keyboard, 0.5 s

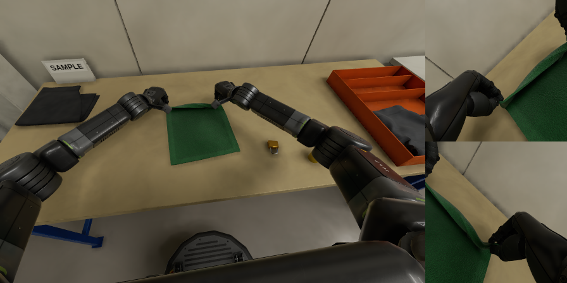R 28 521 607, -16 93 34, -39 -37 84, 0, tips 11 37 125, 22 51 126, 1 53 128, -13 47 122, -28 48 109. L -208 522 575, 6 93 37, -15 37 -92, 0, tips 13 -53 121, 23 -53 125, 3 -54 125, -13 -50 121, -27 -51 109. Base. Head -8 52. Camera 586, 0 81 59, 100 0 0

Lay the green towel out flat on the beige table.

R> f5 w5 i3 L> f5 i3 q1 j1
